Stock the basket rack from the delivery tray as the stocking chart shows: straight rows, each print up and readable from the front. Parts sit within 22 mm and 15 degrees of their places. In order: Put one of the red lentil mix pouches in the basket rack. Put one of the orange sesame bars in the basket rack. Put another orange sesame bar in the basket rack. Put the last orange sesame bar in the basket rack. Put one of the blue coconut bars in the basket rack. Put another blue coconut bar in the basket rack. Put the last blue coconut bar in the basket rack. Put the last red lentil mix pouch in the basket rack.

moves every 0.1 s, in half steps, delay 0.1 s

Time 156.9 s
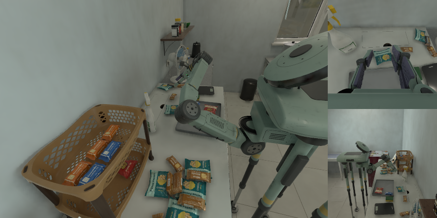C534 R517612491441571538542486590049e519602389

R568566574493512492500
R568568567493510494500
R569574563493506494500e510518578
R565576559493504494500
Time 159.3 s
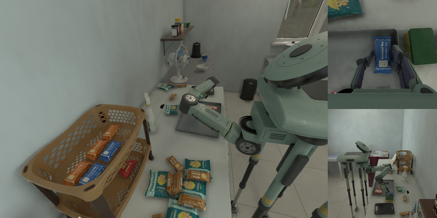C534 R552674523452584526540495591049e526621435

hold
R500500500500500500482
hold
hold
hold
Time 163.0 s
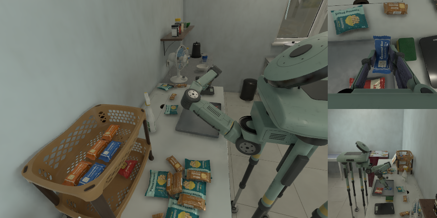C534 R554654522452584526540495591032e529612434

R493476492500506502500
R485450485502512502500
R477424473502518502500
R472412466501524504500
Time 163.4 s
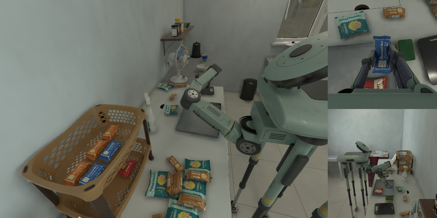C534 R552648520453583529545494589032e528610431

R469406463501528504500
R465404460501532504500
R462402455503534505500e474490429
R463410453503534505500
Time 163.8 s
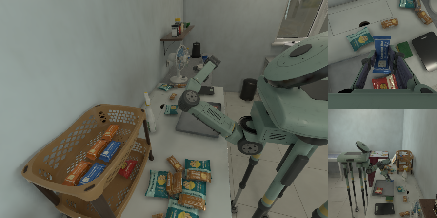C534 R545628512458581540563495577032e524604417

R461414453503534505500
R459414453503536507500
R459416451503536507500
R459422451503536505500
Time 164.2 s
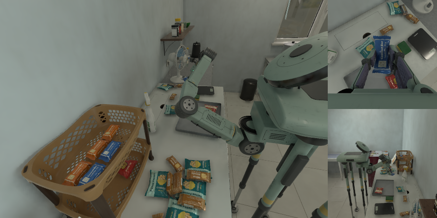C534 R537610502466579551581496559032e519605403

R459428451505536503500e480524457
R457430450505538503500
R457434450505538505500
R459436451505536505500
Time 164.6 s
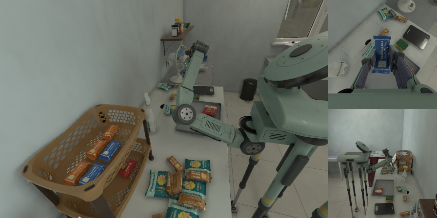C534 R529595491480576561594497535032e515609393

R461440451505536503500
R459442451505538503500
R458444448505538503500
R458446448505536503500
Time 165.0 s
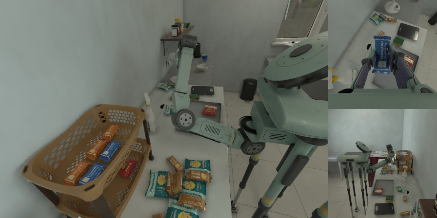C534 R521582481495573568600498509032e514611388

R461450451505536503500
R461452451506536501500e508482489
R465456454504534501500e514474493
R470462459504528501500e513474499
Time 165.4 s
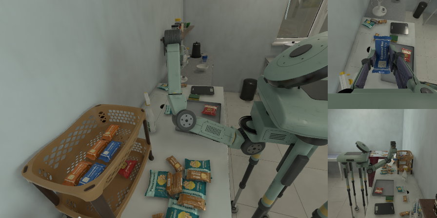C534 R512572470512570570599500483032e515610386

R482478478504518501500
hold
hold
hold
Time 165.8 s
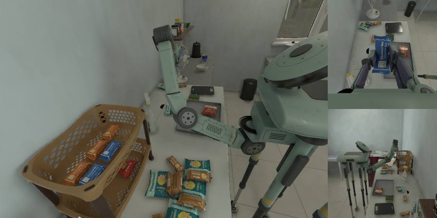C534 R509568466520569570596500472032e516606387

hold
B500503500
B500509500
B500515500
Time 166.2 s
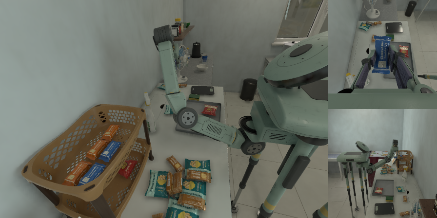C534 R509568466519569570596500473032e516606386

B500521500
B500527500
B501532500
B501536500
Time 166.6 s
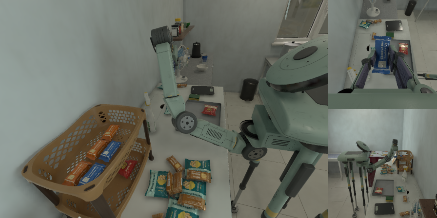C534 R507568457519569570596500473032e514606379

B500539500
B500542500
B500543500
B501544500
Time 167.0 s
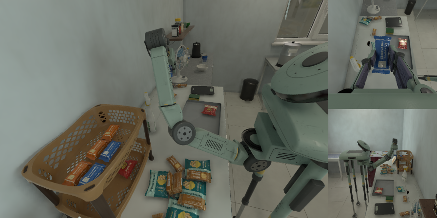C534 R502568441519569570596500473032e510606364

B501544500
B500542501
B500540501
B500538500
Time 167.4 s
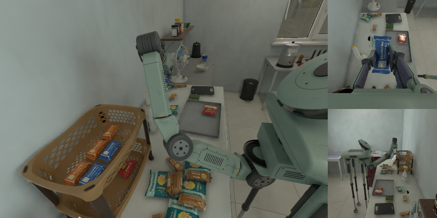C534 R497568424519569570596500473032e505606346

B501534500
B500529500
B500523500
B500517500
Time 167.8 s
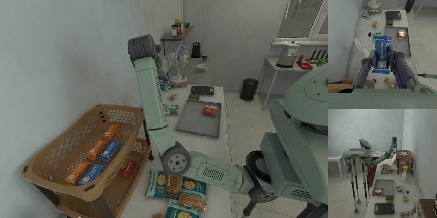C534 R493568411519569570596500473032e501606332

B500511500
hold
hold
hold
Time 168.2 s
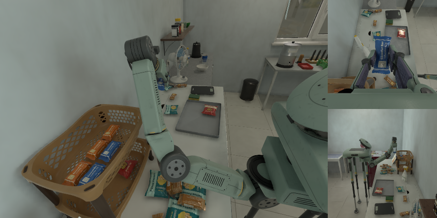C534 R492568407519569570596500473032e499606327

R500500500
hold
hold
hold
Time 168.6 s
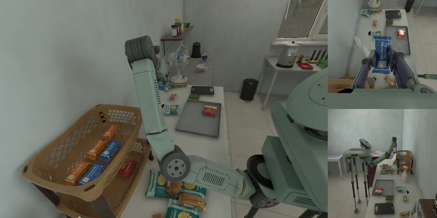C534 R493568407519569570596500473032e499606328

hold
R490502498
R467508491502502500500e498500489
R431516479504504503500e501498478
R395524464505504505500e503498466
R368532446509502508500e503498458
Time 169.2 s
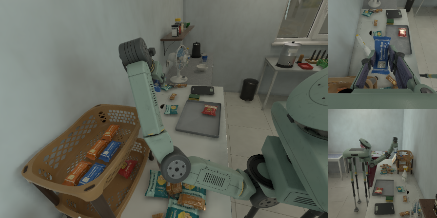C534 R486570405520569570596501471032e499606325

R360536428512502509500e504500454
R357538413514498511500e506500452
R378534409514496513500e505500456
R403528418512494513500e504500462
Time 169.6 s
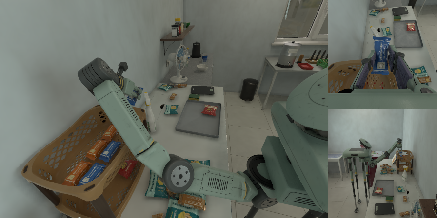C534 R459577392517564575595509470032e500606317

R440518445508496510500e503500476
R469510471e503500486
Re501500496
hold
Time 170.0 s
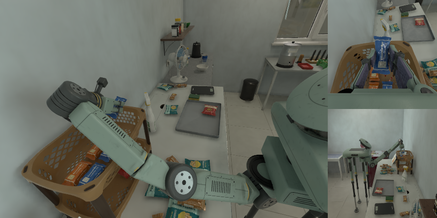C534 R444581379511560579595517473032e501606312

hold
hold
hold
R500498500
R502496502
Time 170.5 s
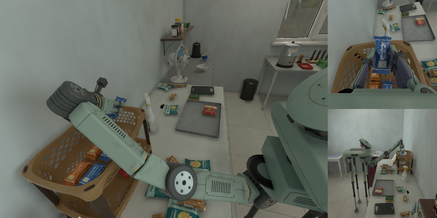C534 R444581379511560579595517474032e501606312

R502496502
hold
hold
R500518500491496504500
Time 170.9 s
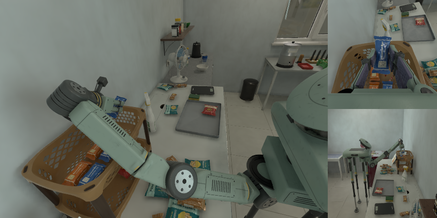C534 R444581379511560579595517474032e501605312

R500540500480492508500
R500558498471490510500
R500566498469490510500
R500574498467492510500
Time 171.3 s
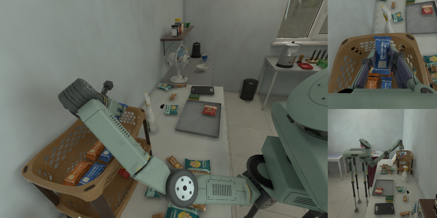C534 R444589379503572570595519476032e501607308

R500580498466492507500
R500586498471494504500
R500586498479496504500
R498568498487496501500
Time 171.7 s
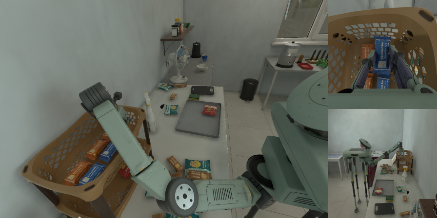C534 R445606379497585553596518477032e500611303

R500546500
R500524500498500500500
hold
hold
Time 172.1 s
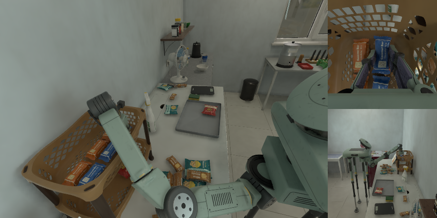C534 R444615379495587549596518478032e500616299

hold
R500500500500500500515
R500500500
hold
hold
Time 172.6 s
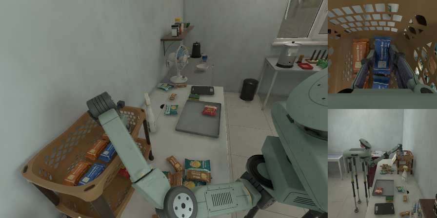C534 R444615379495587549596518477037e500616299

hold
hold
R500496500
R502482500502500498500
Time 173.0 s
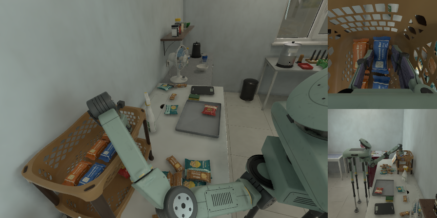C534 R444615379495587549596518477047e500616299

R506464501504502499500
R506440501509502498500
R504422501515504497500
R502416500523506497500
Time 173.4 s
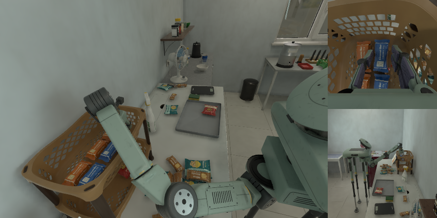C534 R445608379497585552596517477047e500613301

R500422502529508496500
R497430504532508492500
R499434504533508490500
R499440504531508490500
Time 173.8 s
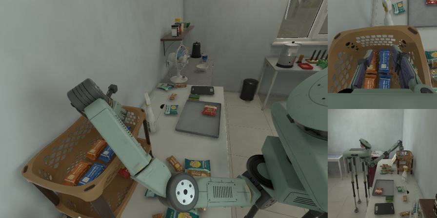C534 R445592379503574567595518476047e501608306

R502446509526506491540
R518464541514496491540
R535478575504484489540
R549492596499476487540
